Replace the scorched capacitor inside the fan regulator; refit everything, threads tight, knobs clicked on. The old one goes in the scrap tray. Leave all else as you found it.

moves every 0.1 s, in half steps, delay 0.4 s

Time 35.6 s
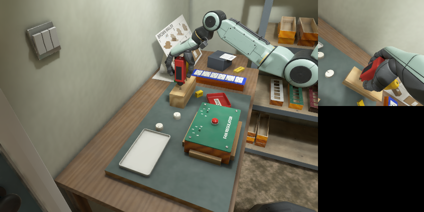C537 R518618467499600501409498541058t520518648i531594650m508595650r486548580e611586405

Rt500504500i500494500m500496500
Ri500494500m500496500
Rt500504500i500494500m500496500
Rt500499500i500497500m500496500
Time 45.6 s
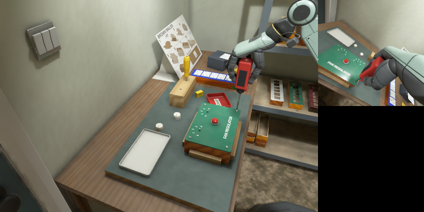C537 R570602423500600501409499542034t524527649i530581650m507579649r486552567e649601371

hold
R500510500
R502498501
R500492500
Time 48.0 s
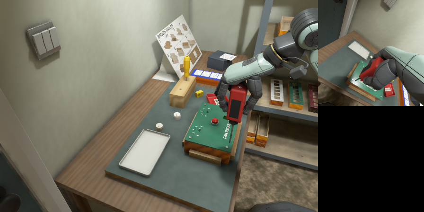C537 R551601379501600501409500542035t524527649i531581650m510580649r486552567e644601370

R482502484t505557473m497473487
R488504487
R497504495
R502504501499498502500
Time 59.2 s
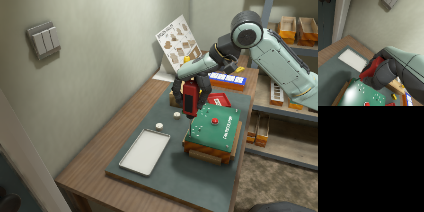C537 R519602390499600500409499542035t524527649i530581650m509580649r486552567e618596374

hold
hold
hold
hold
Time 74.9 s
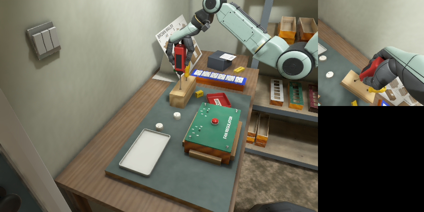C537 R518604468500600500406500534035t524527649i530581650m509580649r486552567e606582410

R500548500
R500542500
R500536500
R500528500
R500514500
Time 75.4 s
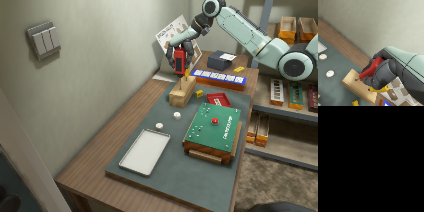C537 R518609468500600500406500534035t524527649i530581650m509580649r486552567e607583409

hold
hold
R500502500t502544484i498477492m498479491
Rt500516497i499492498m499493498
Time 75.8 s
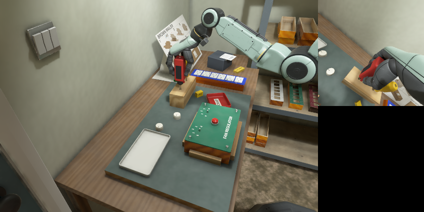C537 R518617468500600500406500534035t524527649i530581650m509580649r486552567e609585407

Rt500499500i499500500m501500500
Ri499501500m501501500
Ri500501500
Rt500501500i500501500m500501500
Rt500499500i500503500m500503500
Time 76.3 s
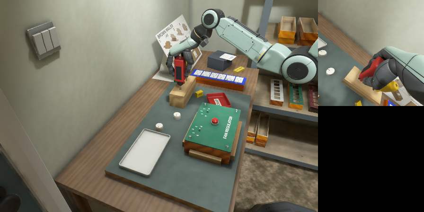C537 R518618468500600500406500534036t524525649i531581650m508580650r486552567e609585407

Rt498496500i500507500m499507500r500498504
Rt497494499i500509499m499510499r500497507
Rt496494500i500510500m499510500r500497508
Rt497494500i500509500m500510500r500499507
Rt498495500i500507500m500507500r500499505
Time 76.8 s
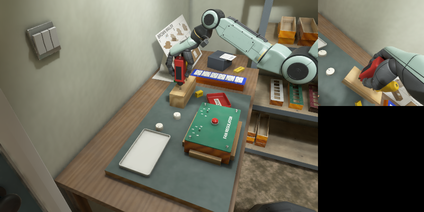C537 R518618468500600501406500534041t524523649i530584650m509583650r486552567e609585407

Ri500503500r500500504
hold
R500494500
R500468500
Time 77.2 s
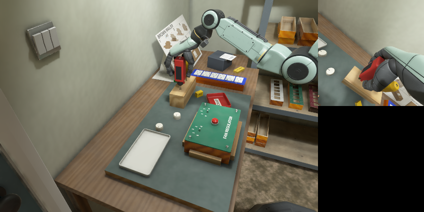C537 R518618468500600501406500534060t520517649i530596650m508595650r486549576e609585407

R500438500
R500414500
R500406500
R500420500
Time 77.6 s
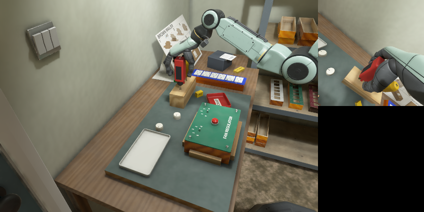C537 R518618468500600501406500534066t520513648i530599650m509599649r486549579e609585407

R500442500
R500470500
R500490500
hold
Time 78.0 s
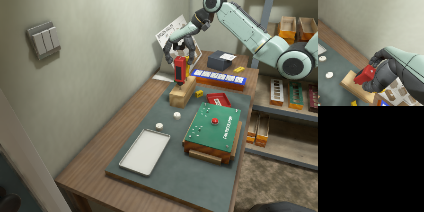C537 R518601468500600501406499534066t520513648i530599650m509599649r486549580e606581410

hold
hold
Rt500497501i499504501m499494498
Rt500489501i496513501m498479488
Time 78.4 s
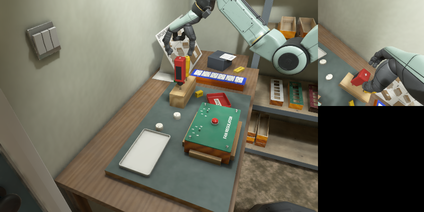C537 R518593468500600501406500534066t520513648i530599650m509599649r486549580e603579413

Rt500481501i493521500m498462468
Rt500479498i492520497m500462454
Rt500485498i495512497m499477458
Ri495505498m501492474
Rm501499493
Rm501500495
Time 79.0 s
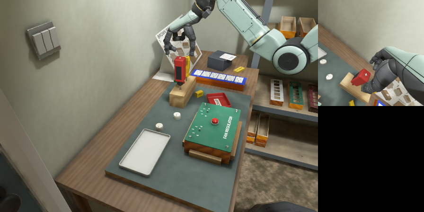C537 R518593468500600501406500534073t519502650i526613652m508575635r486549580e603579413

hold
R496500502
R470498511
R441498523500502500500
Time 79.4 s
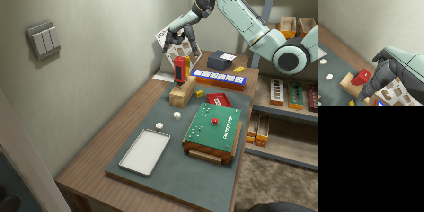C537 R518593468500600501406500534082t519487648i520624649m507552593r486549580e603579413

R419500534500506500500
R409502536500506500500
R416512534502506501500
R429526529502506501500
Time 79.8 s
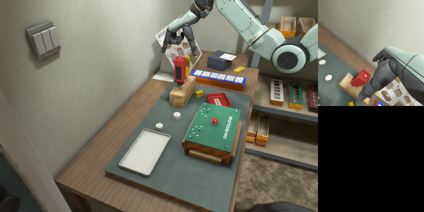C537 R515593469500600500406500534082t519487648i520625649m508552590r486549580e601577414

R447546523
R467574514
R485596505
R497602500
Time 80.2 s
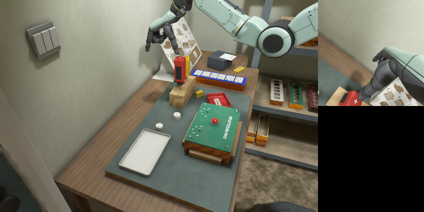C537 R496594477501600500407501538082t519487648i520625648m508552590r486549580e589565419

R508590496
R519570493
R523546491
R521524491502502501500
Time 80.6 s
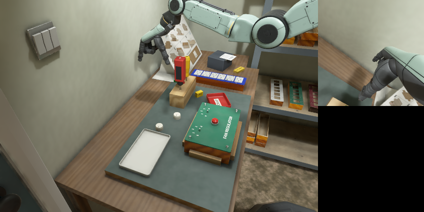C537 R488609480501600499408501539082t519487648i520625648m508552590r486549580e585559421

R519510493
R518506491
R514506493
R508504496t500497499
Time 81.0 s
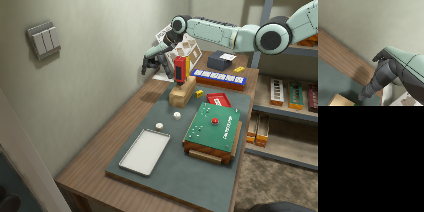C537 R491625479500600500408500539082t519487648i520625648m508552590r486549580e589565419

hold
Rt500495499
hold
R487494502t500508501i500497501
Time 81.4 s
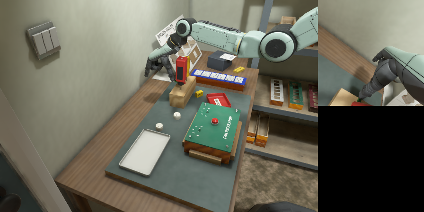C537 R494627477500600501408500540079t520491649i520625648m508552590r486549580e592569416

R462484505t500513502i500494502
R446476486t500512501i500491501
R447474448t500510500i500490500
R458478414t500509500i500490500
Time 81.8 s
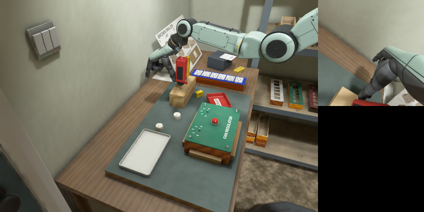C537 R495627477500600500408500540084t520486647i520625648m508552590r486549580e592570416

R468478402t500510500i500490500
R488480409t500511500i500490500
R519492425t500511500i500489500
R544500435t500510500i500490500
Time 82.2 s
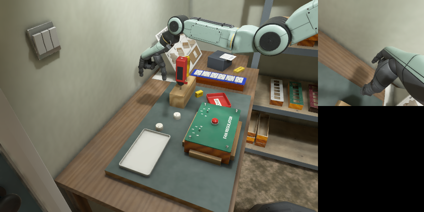C537 R485623473500600500408500540064t519500649i520614650m508552590r486549580e585564415

R563502441t500509500i500489500
R578502443497498500500t500509500i500489500
R583506442t500509500i500490500
R585506441t501509499i501489499m500500499r500500499
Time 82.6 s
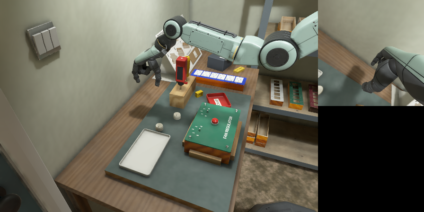C537 R483619453500600501408500540045t520513649i520601650m508552590r486549580e588572404

R587506440t500498500i500499500m500500501r501500500
R587508440500498497500t500499500i500499500m500500501
R585508441t500503499i500495499m500500501
R585506441t502524494i503476493m500500497r500500498
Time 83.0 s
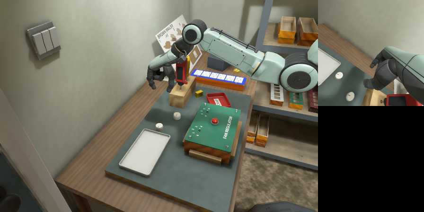C537 R499619439499600501408499540027t520524649i520588650m508552589r486549580e603586394

R587506440t500501500i500501500m500500499r499500500
R587506440i499509502
R585510441m500500502
R582518444498498499500
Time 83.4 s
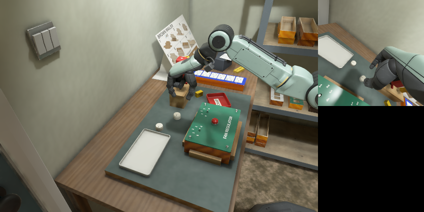C537 R517620426499600501408499539022t520527648i520583650m508552590r487549579e620595384

R561534460
R532550478
R512554492
R501546498
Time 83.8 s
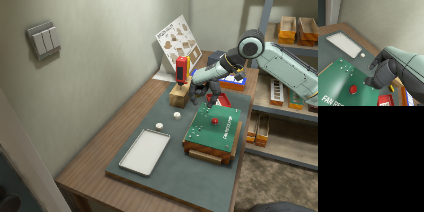C537 R536622412499600501408499539020t520529648i520583650m508552589r486549579e639600375

R500528500
hold
hold
hold
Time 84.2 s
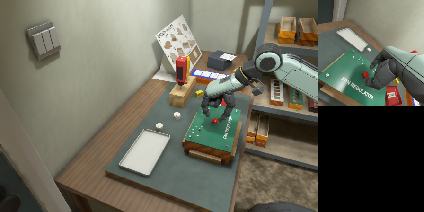C537 R545631406500600501408499538022t520528648i520584650m508552590r486549579e652601370

hold
Rt500501500i500499500
Rt500504500i500496500
R500500500t500505500i500495500
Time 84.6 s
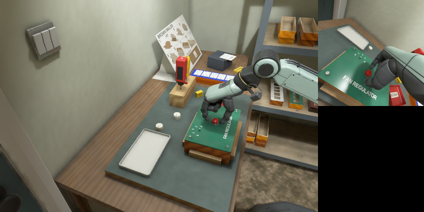C537 R545635406500600500408500538022t520528648i520584650m508552590r486549579e653601370

Ri500495500
Rt500503500i501495500
Rt500503500i501495500
Rt500503500i501495500
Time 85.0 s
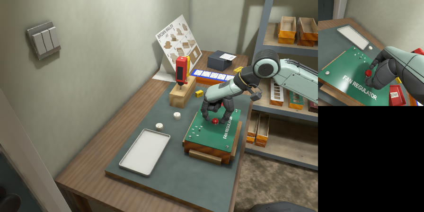C537 R545635406500600500408500538020t520529648i520583650m508552590r486549579e653601369

Rt500504500i500495500
Ri499500500
Rt500505499i500494498m500500499
Rt501513496i502486495m500500496r500500497
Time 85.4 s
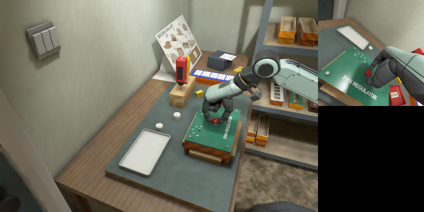C537 R545635406500600500408500538012t520533648i521577650m508552590r486549579e653601370

Rt501516495i503483494
Rt501508498i502490497m500500496r500500496
Ri501491498m500500496r500500497
Rm500500496r500500497
Rm500500496r500501497
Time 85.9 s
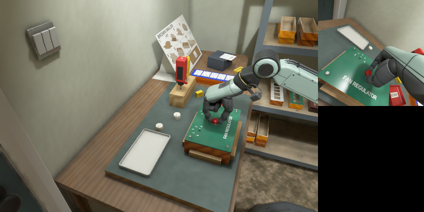C537 R545635406500600500408500538008t520536648i521574650m508552588r486549578e653601370

hold
Rm500500496r500501497
R500498500
R500494500m500500497r500501497
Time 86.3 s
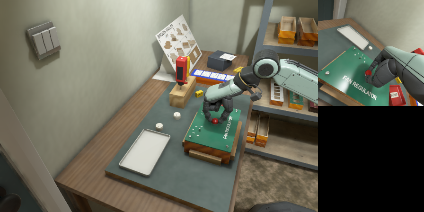C537 R545635406500600500408500538008t520536648i521574650m508553583r486549574e653601370

R500492500m500501497r500501497
R500490500t500508498
R500488500t500509498r500501498
R500488500t501511497i502488496
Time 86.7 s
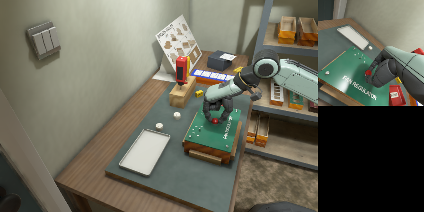C537 R545634406500600500408500538009t520536648i521574650m508553578r486550570e653601370

R500488500t501514496i502486495
R500490500t502516495i503484494
Rt502518495i503483494
Rt502520494i504481493
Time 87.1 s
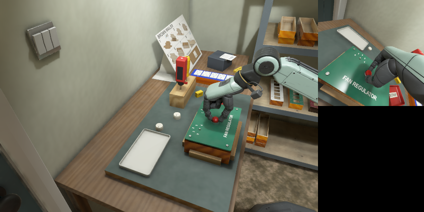C537 R545632406500600500408500538009t520536648i521574650m508554576r486551567e652601370

Ri503481493
hold
hold
hold
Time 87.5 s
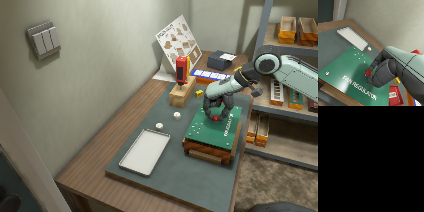C537 R545631406500600500408500538008t520536648i521573650m508554576r486552567e652601370

hold
hold
hold
R500488500
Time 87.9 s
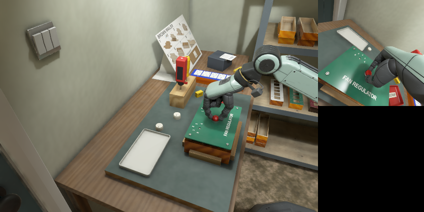C537 R545631406500600500408500538008t520536648i521573650m508554576r486552567e652601370

R500478500
R501476498
R497478497
R468486488
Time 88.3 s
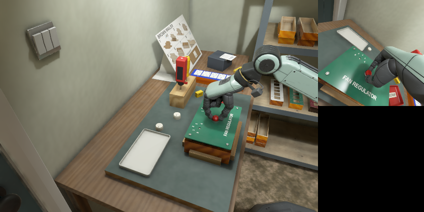C537 R545631406500600500408500538008t520536648i521573650m508554576r486552567e652601370

R436494477
R412498470
R401498466
R399498464
